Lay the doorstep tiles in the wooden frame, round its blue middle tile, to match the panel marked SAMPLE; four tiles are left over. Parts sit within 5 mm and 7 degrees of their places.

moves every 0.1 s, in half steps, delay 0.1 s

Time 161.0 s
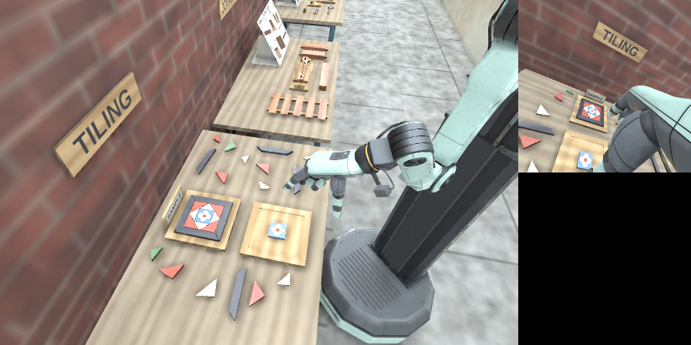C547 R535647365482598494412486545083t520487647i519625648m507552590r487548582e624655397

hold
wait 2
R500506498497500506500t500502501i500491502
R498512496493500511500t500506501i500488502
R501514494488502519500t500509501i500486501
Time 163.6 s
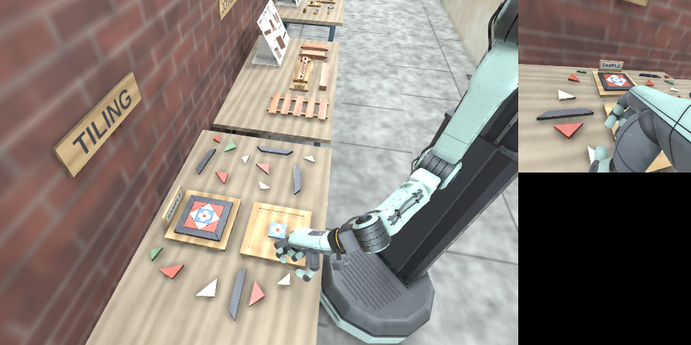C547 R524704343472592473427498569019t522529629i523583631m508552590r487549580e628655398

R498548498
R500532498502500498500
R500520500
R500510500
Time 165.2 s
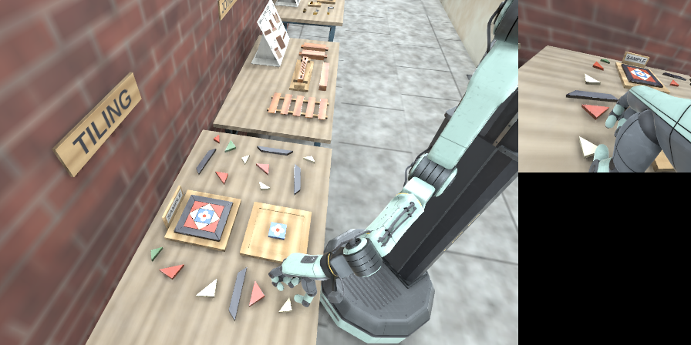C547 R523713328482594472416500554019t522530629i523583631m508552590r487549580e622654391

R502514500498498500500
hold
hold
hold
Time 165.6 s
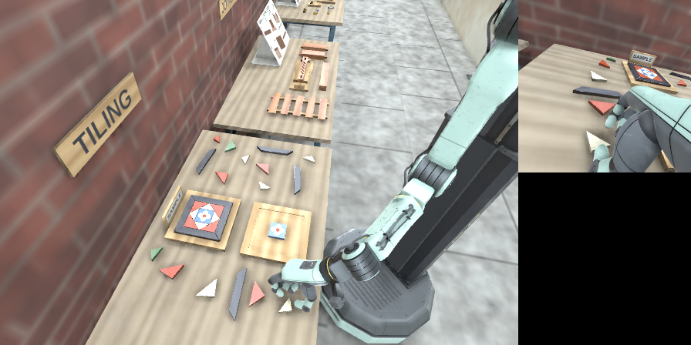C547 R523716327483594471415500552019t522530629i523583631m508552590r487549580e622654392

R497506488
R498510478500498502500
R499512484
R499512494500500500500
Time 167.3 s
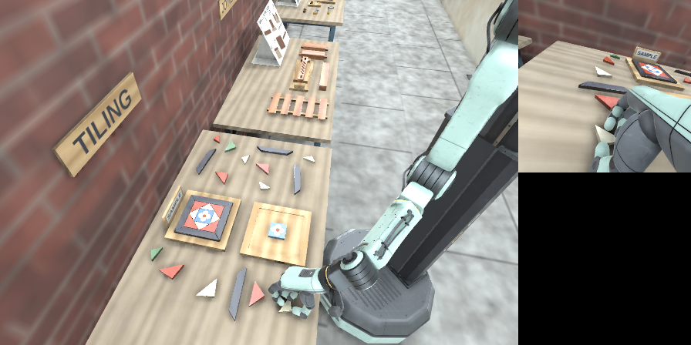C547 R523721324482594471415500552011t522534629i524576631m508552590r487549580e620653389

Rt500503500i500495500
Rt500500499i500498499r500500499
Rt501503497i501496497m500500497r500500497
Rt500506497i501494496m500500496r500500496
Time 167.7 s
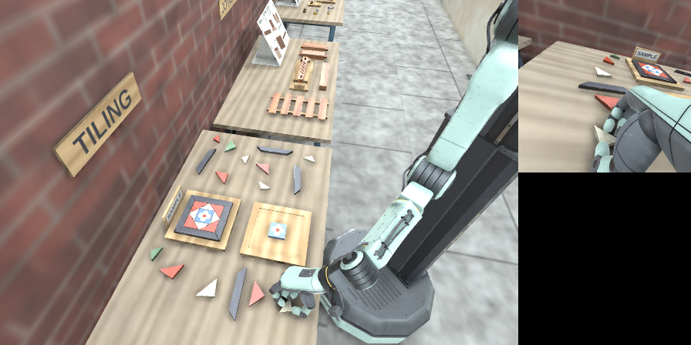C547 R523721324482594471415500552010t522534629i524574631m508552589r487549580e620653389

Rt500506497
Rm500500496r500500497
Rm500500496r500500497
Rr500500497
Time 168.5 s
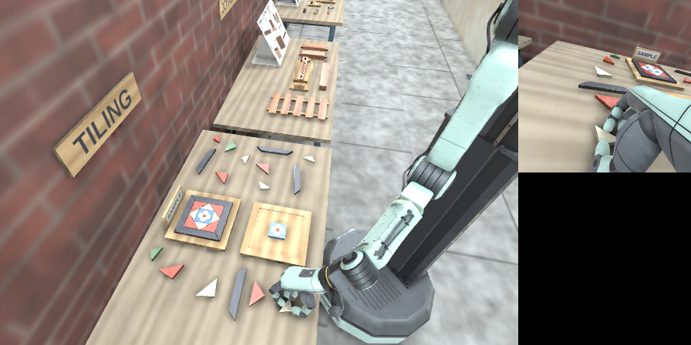C547 R523721324482594471415500552009t522535629i524575631m509552580r487549571e620653389

R502462504500498500500m500501497r500501497
R502448526500494500500
R503446554500488500500
R509460587500482500500m500501499r500501499
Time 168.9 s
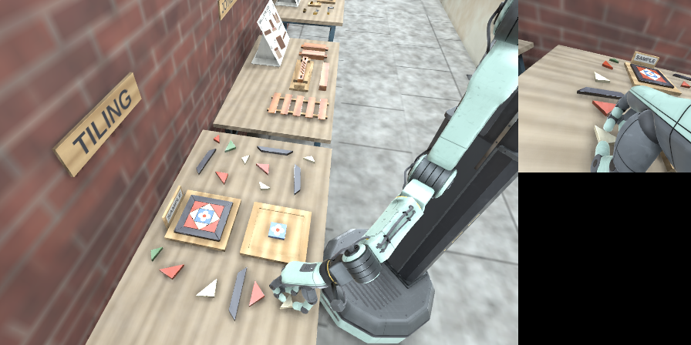C547 R523714326483594470413500550010t522535629i524575631m508553577r487550568e622654392

R511480611500476500500
R510494615500476500500
R509498609500478500500
R508500599500478502500
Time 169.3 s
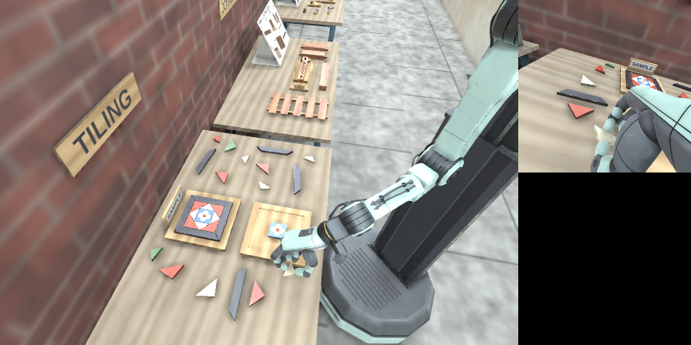C547 R526708351489594468406501533010t522535629i524575631m508554576r487551567e638656408

R508502595500480502500
R508504591502480500500
R507508585502482500500
R507516577502484500500
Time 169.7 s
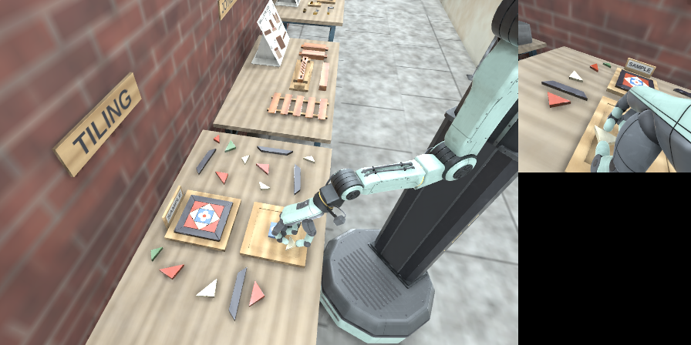C547 R528708370494594466402500519010t522535629i524575631m508554576r487551567e645656409

R505520555502488500500
R503522530502494500500
R501516512
hold
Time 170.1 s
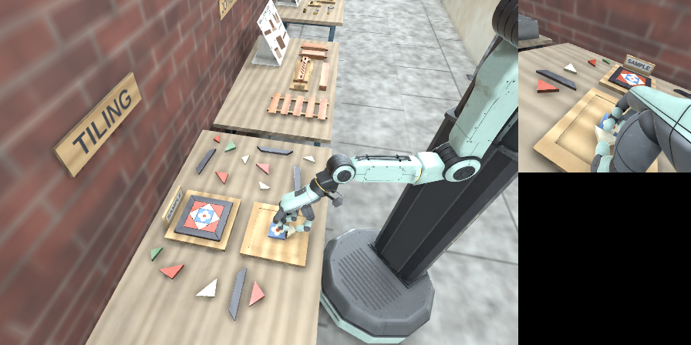C547 R529713382497594466400500510010t522535629i524575631m508554576r487551567e647656408

hold
hold
R500502500
R500506502500498500500
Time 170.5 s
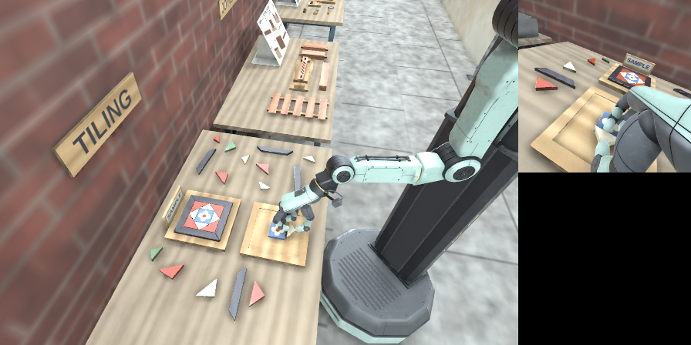C547 R529713383497594466401500510010t522535629i524575631m508554576r487551567e647656408

R500510504
R500510502500498500500
R500510502
R500510502
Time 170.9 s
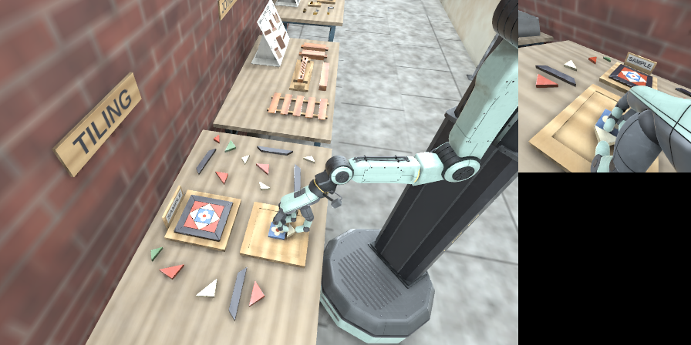C547 R529716383497594466400500509010t522535629i524575631m508554576r487551567e647656408

R498508500
R496504500
R494502501
hold
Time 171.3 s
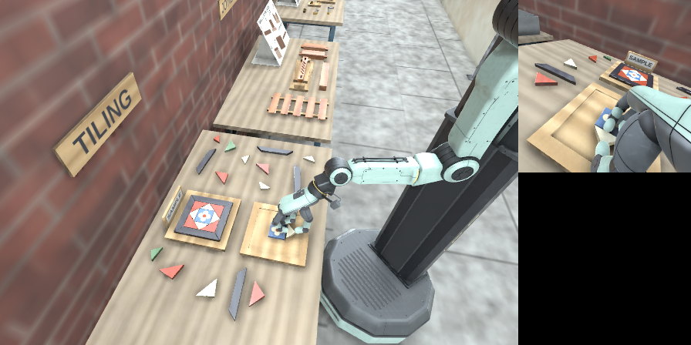C547 R528717383497594466400500509010t522535629i524575631m508554576r487551567e646656408

R496500502
hold
R500502500
hold
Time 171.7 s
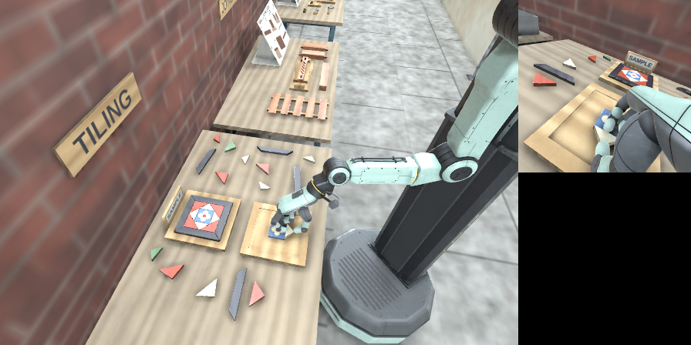C547 R528717383497594466400500509010t522535629i524575631m508554576r487551567e645656408

hold
Rt499504498
Rt500502499i501496498
Rt501500500i500501500
Rt500499500
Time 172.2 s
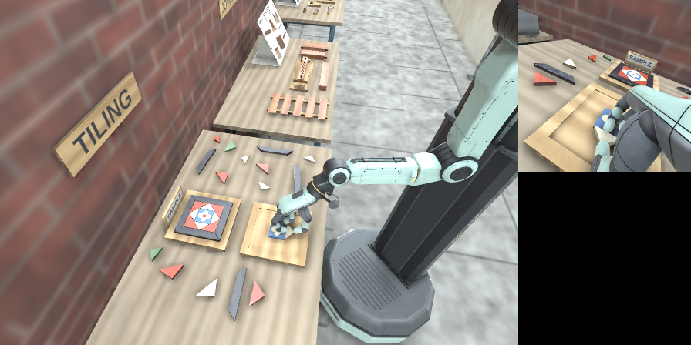C547 R528717383497594466400500509010t522535629i524575631m508554576r487551567e645656408

hold
Rt499497500i499504500m500499503r500499503
Rt500497500i499505500m500498508r500499506
Rt500499500m500498509r500499506
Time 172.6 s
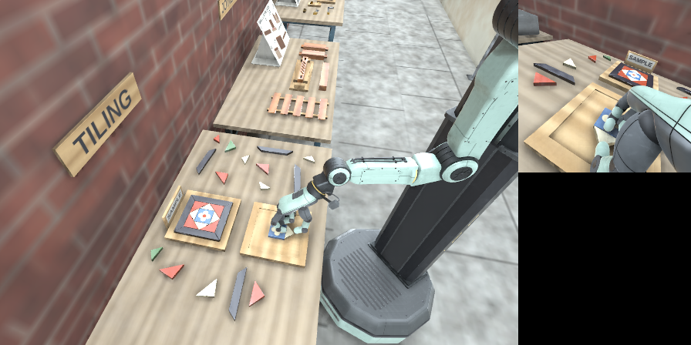C547 R528717383497594466400500509013t522533629i523577631m508553577r487551569e645656408

Rm500499508r500499507
Rm500500506r500499506
Rr500499505
R500498500m500501503r500499503
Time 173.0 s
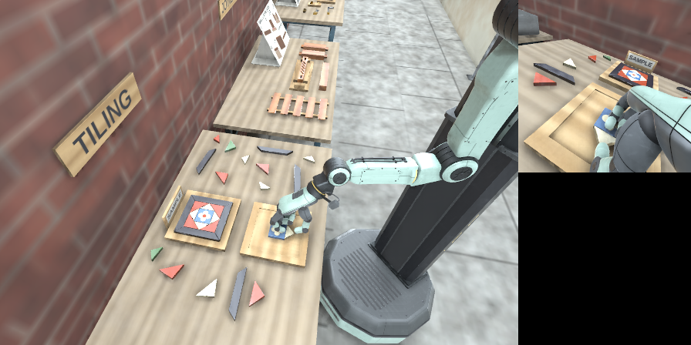C547 R528717383497594466400500509014t522533629i523580631m508552588r487549578e645656408

hold
R500488502
R498472504500500502500
R492458519497502514500t500496500i500503500
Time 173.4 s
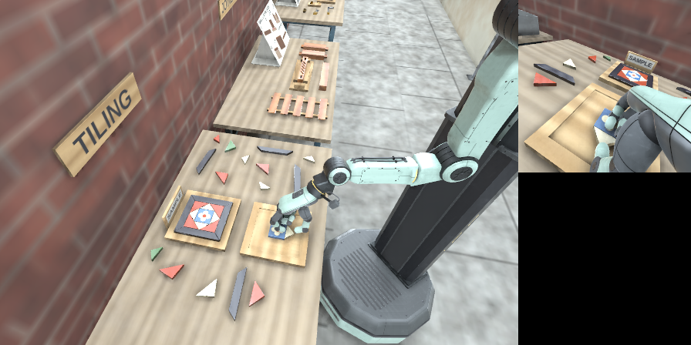C547 R528716384497594466400500509015t522533629i523580631m508553590r487548580e645656408

R486450543496504528500
R481450559495506536500t500497500
R478456564497508540500
R476464566498510542500
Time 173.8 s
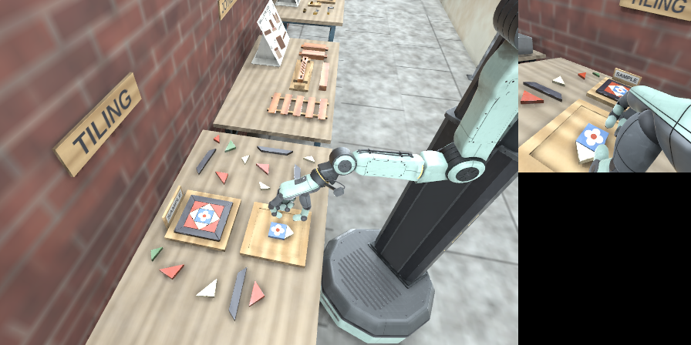C547 R524706392480591464402483511020t522529629i523583631m508553590r487548580e651655406

R474470566499510538500
R477478562501510532500
R477480560504510528500
R472482572506510527500
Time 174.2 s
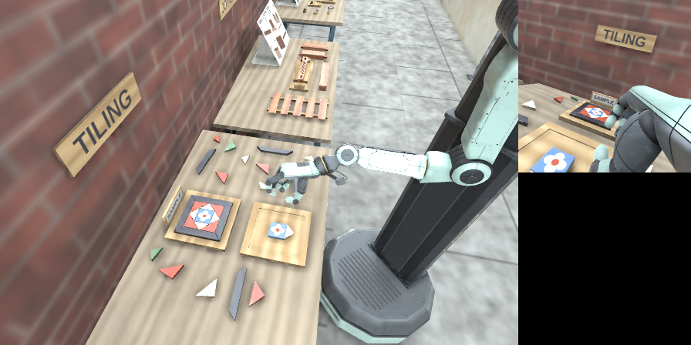C547 R517698407450580466413454518020t522529629i523583631m508553590r487548580e653655403

R462482589506512527500
R455488599506516519500
R451496602505516506500
R451504598505514492500
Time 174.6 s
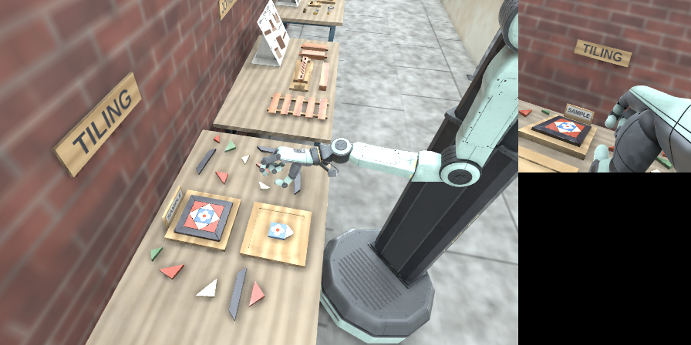C547 R508694428435572475424440524020t522529629i523583631m508553590r487548580e643656405

R454512592502514482500
R456518587498512476500
R459522579495512469500
R461526577493512463500
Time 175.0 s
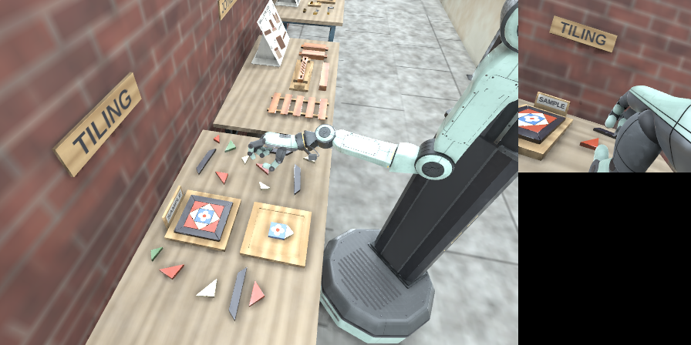C547 R498697448444580479419451531020t522529629i523583631m508553590r487548580e627655414

R461532575491510461500
R462538571489510461500
R464542565489510461500
R469542558491508467500
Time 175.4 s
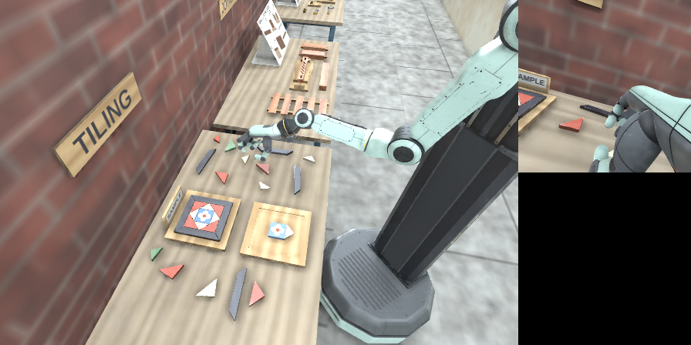C547 R490706464467591475411479541020t522529629i523583631m508553590r487548580e607650427

R476540548490506471500
R485536533494504479500
R490528517499502490500
R497518506
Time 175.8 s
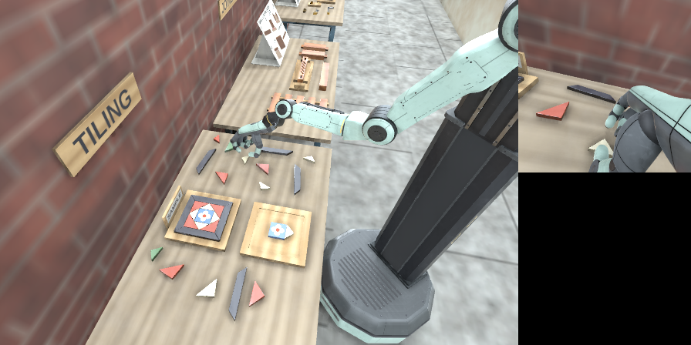C547 R486715473484594469411499545020t522529629i523583631m508553590r487548580e594642436

R500504500502500498500
R500500498
hold
hold
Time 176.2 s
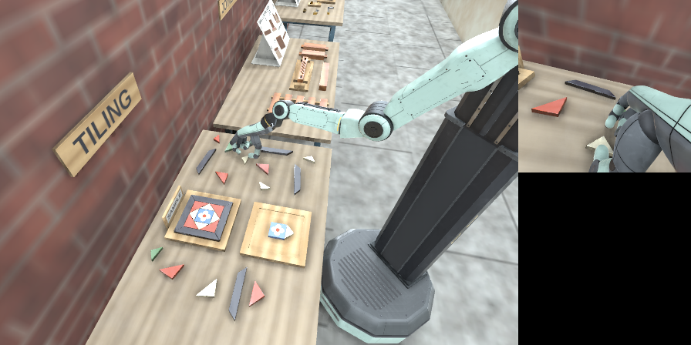C547 R486716473485594470411500545020t522529629i523583631m508553590r487548580e593641436

hold
R498508502
R498518502500502500500
R500520502
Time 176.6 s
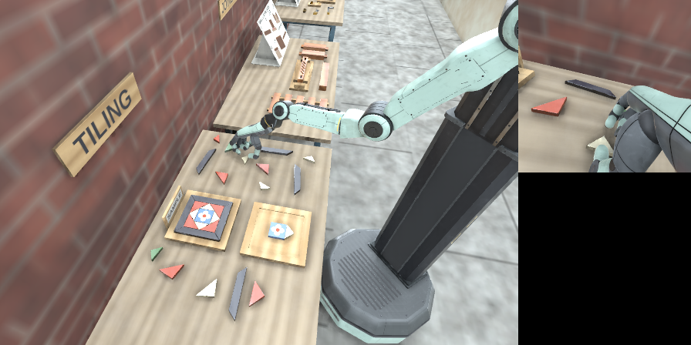C547 R486718474485594470411500545020t522529629i523583631m508553590r487548580e592641437

R500518500
R500512500
R500508500
R500504500
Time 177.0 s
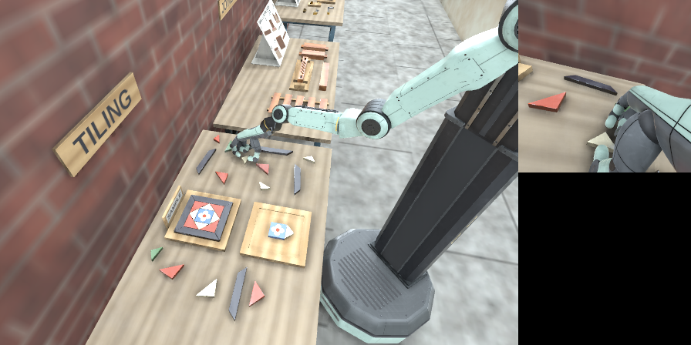C547 R486721474485594470411500546020t522529629i523583631m508553590r487548580e592640437

hold
hold
Rt500504500i500496500
Rt500505500i500494500
hold
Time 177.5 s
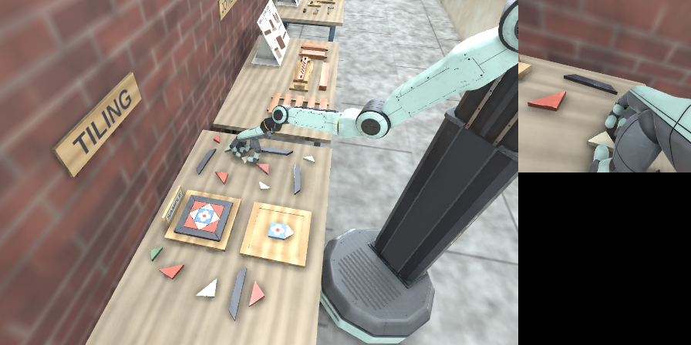C547 R486722474485594470411500546019t522530629i523583631m508553590r487548580e591640438

Ri501494500
Rt500501500i501494500
Rt500502500i501494500
Rt500503500i500497500
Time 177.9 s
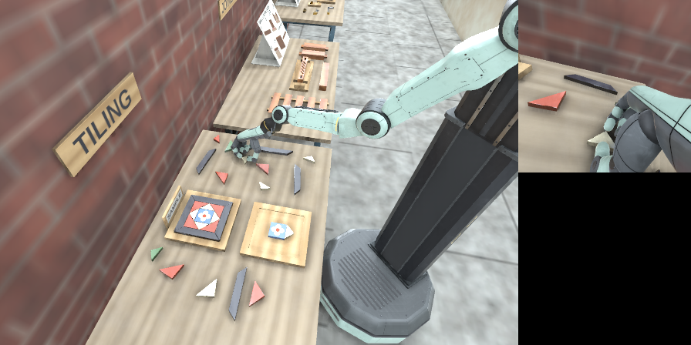C547 R486722474485594470411500546010t522534629i524575631m508553590r487548580e591640438

Rt500501498i500498498m500500499
Rt500503497i500496497m500500497r500500497
Rm500499496r500500496
Rt500505498i501494498m500500496
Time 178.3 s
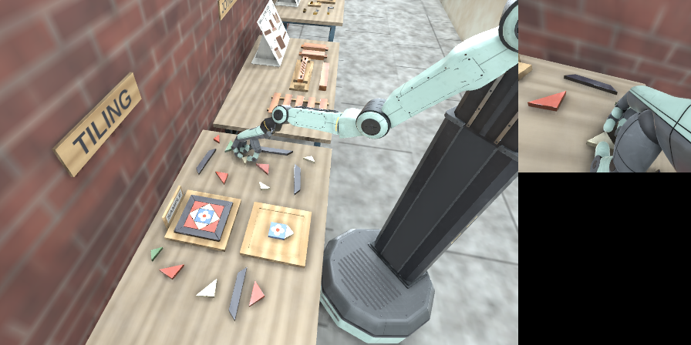C547 R486722474485594470411500546010t522534629i524574631m508553588r487548578e591640438

Rt500505498i501493497m500500496r500500496
Rt500506498i501492497m500500496
Rm500500496r500500497
Ri502491497m500500496r500501497
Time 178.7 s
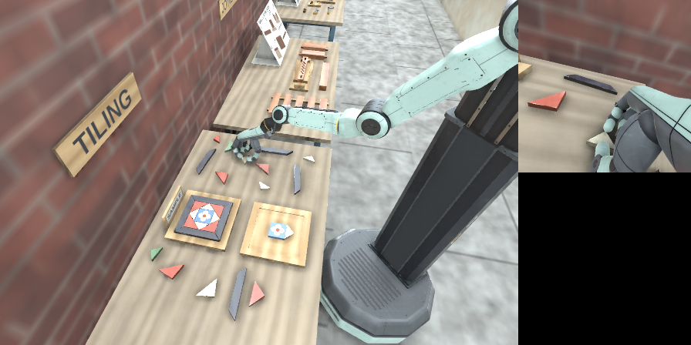C547 R486721474485594470411500546009t522535629i524574631m508552582r487548573e591640438

R500490500
R500474500t501507497m500500496r500501497
R504462482
R512458453500498500500m500501497r500501497
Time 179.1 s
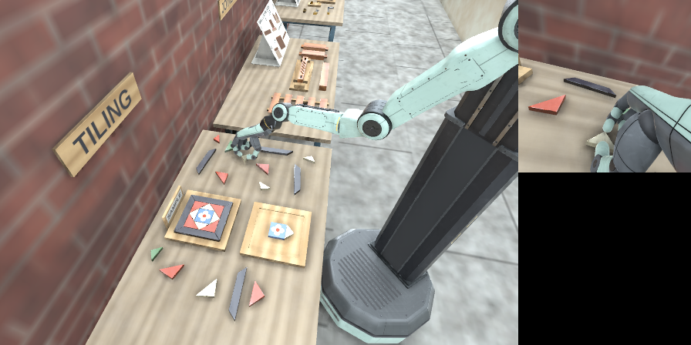C547 R486717472485594470411500546009t523535630i524573632m508553577r487550570e594642435

R518464425500496500500
R523476400498494500500
R526490382498492500500r500501499
R528498380
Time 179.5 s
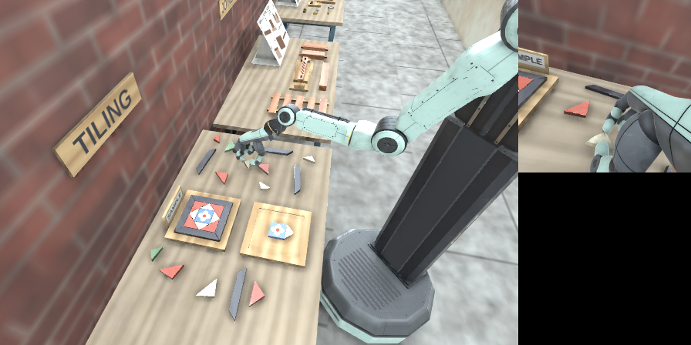C547 R491711452486594470409500542010t523535630i524573632m508554576r487551568e605650423

R528500380498494500500
R529500378498492500500
R529500378498492500500
R528500380498494500500
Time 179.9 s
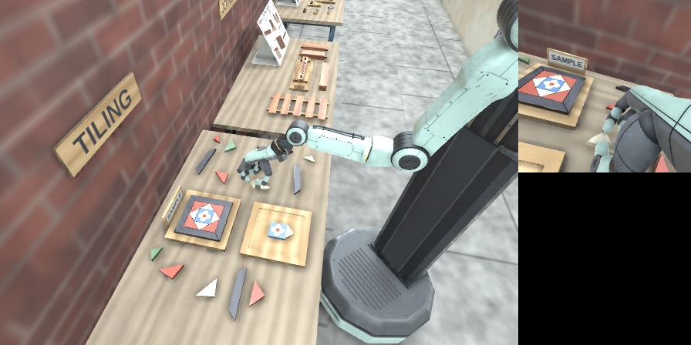C547 R497711425487594469408500538010t523535630i524573632m508554576r487551567e617654413

R528502382498494500500
R526502382498492500500
R526504388
R522506406498494500500
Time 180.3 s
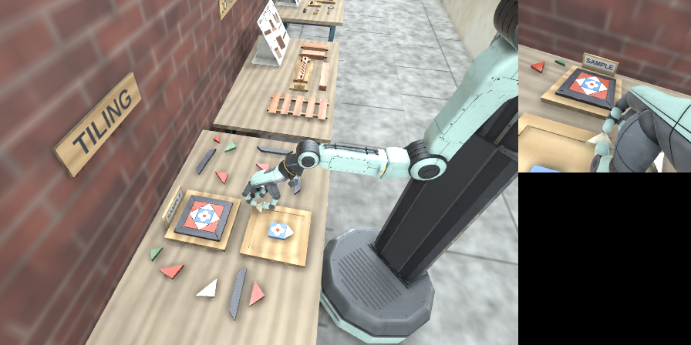C547 R503711399488594469406500534010t523535630i524573632m508554576r487551567e626655408

R516510429
R510510455
R506510476498498500500
hold
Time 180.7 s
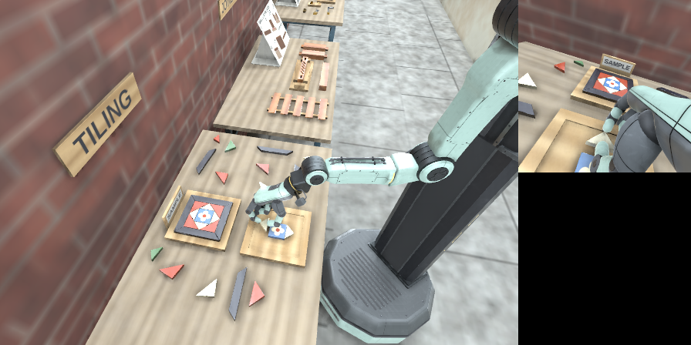C547 R506713388489594468405500533010t523535630i524573632m508554576r487551567e628656407

hold
R500500500
hold
R500502500
R500506504500498500500
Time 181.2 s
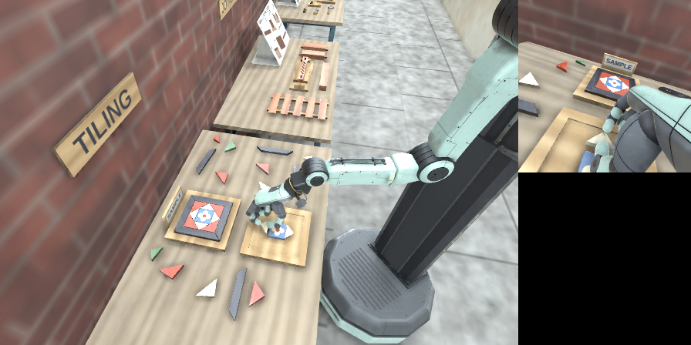C547 R506713388489594467405500532010t523535630i524573632m508554576r487551567e628656407

R499508506
R500508504500498500500
R500510502
R500510500
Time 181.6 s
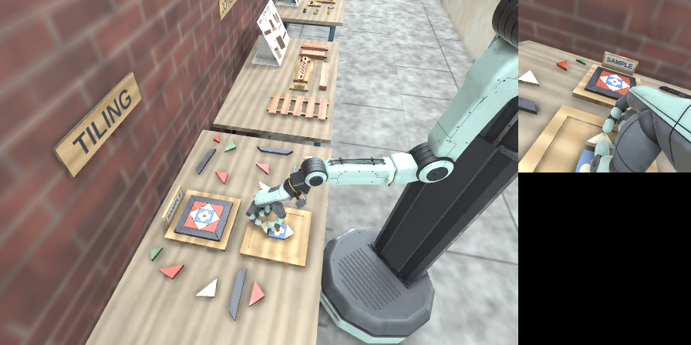C547 R506715388490594467405500530010t523535630i524573632m508554576r487551567e627656407

R502508500
R504504498
R506502499
R506500499
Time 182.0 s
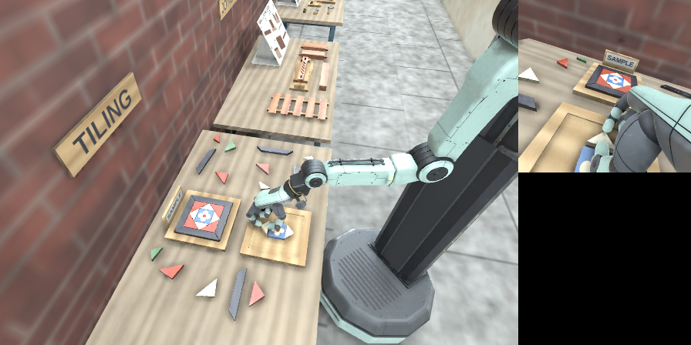C547 R506717388490594467405500530010t523535630i524573632m508554576r487551567e628656407

hold
R502502500
hold
R502502500
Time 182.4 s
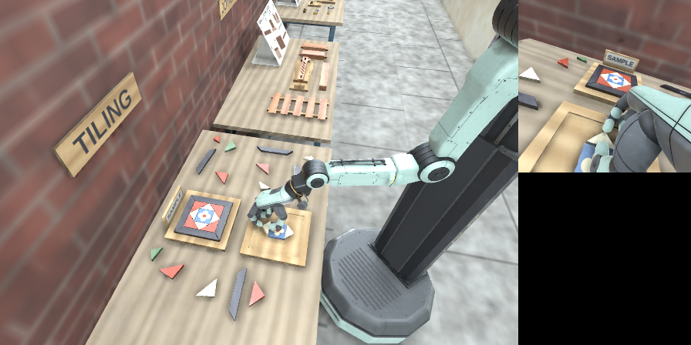C547 R507717388490594467405500531010t523535630i524573632m508554576r487551567e629656407

hold
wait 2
Rt500503498i500496498
Rt500500501i500499500
Rt500499500i500501500
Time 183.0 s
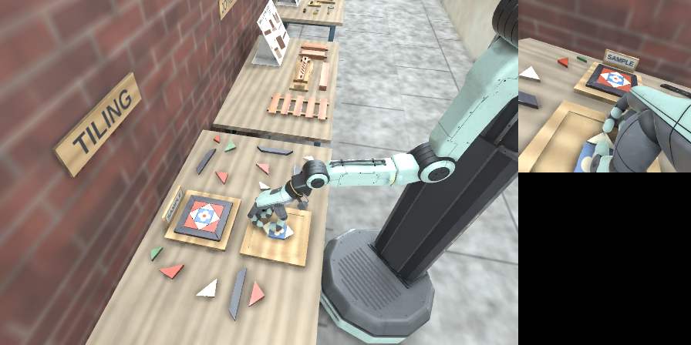C547 R507717388490594467405500531010t523535630i524573632m508554576r487551567e629656407

hold
Rt500498500i500502500
Rt500498500i500502500
Rt500493502i500505500
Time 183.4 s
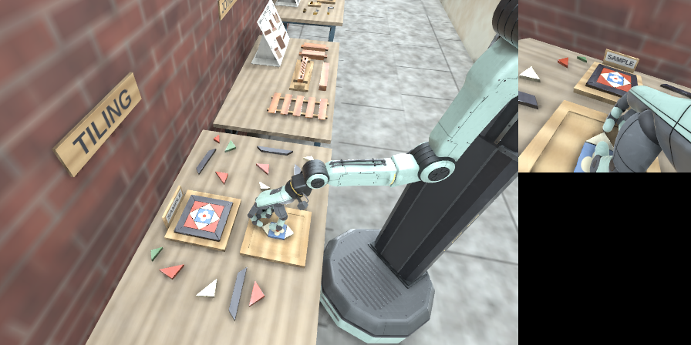C547 R507717388490594467405500531011t523534629i524574632m508554576r487551567e629656407

Rt500493501
Rt500494500
hold
hold
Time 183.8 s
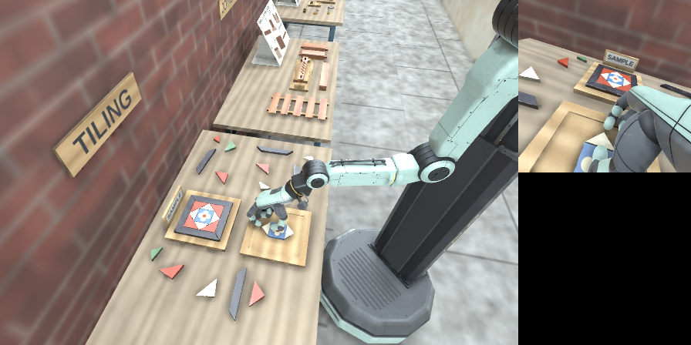C547 R507717388490594467405500531020t523528630i524579632m508554576r487551567e629656407

hold
R500498500
Rt500501500
R500490502500502502500t500503499i499501499m500499504r500499504
R501474506500504502500t500504500m500499508r500497507
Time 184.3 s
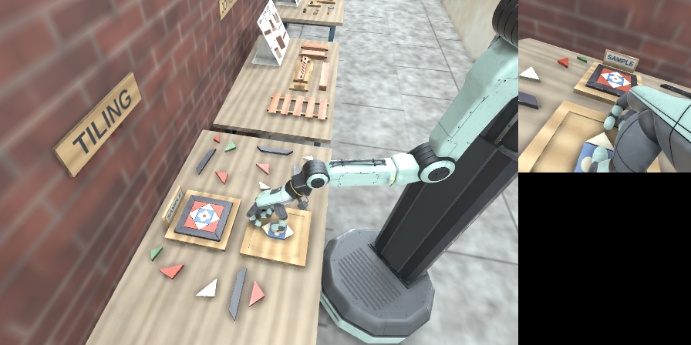C547 R507717388490594467405500531020t523527630i524579632m508554576r487551567e629656407

R510462525499516506500t499500500i499504499m500498509r500498509
R520460552497534514500t499500500m500500507r500499507
R530466571496546520500m499500506r500500505
R533474579496550522500r500500503
